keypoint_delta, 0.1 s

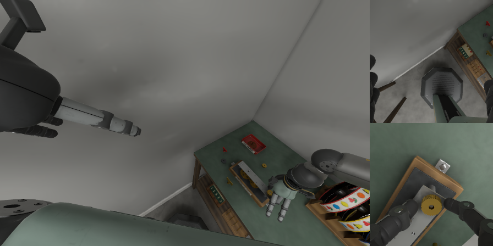R 410 659 150, 0 100 0, -37 0 -93, 31, tips 0 -25 145, 23 102 129, 0 23 147, -23 103 129. L -163 159 140, 6 91 42, 99 0 -15, 126, tips 0 76 145, 23 -74 147, 0 -74 147, -23 -74 147. Base. Camera 752, 0 74 67, 100 0 0

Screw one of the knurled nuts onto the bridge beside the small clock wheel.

R500500500489500507510500492t500499500i500499501m500502500r500500500 L500500500 B500500500
